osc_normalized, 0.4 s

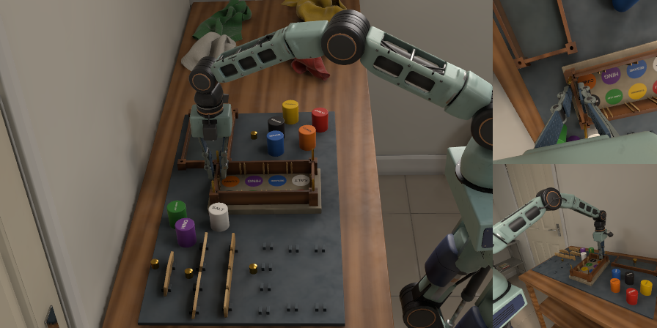R 644 -226 68, 0 0 -100, -100 10 0, 18. Base. Camera 548 1333 1261, 1 -80 -60, -100 4 -7

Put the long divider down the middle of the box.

[0.000, 0.000, 0.037, 0.000, 0.000, 0.000, 0.74, 0.000, 0.000, 0.000]
